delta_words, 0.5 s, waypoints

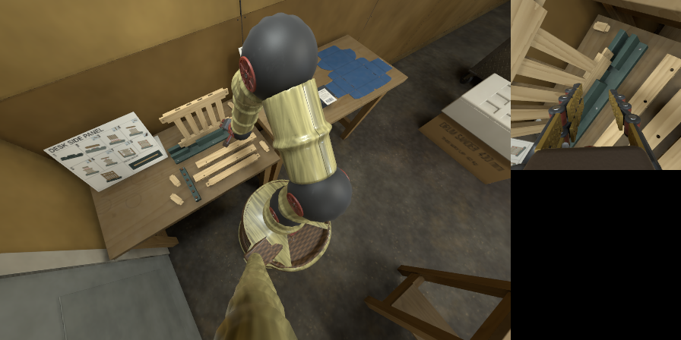R -146 743 568, -33 72 61, 82 53 -19, 43. Base. Camera 955, 0 92 39, 100 0 0

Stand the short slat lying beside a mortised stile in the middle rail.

R right 98 down 60 away 7 tipnear 23 ccw 23 tipright 28 B500500500
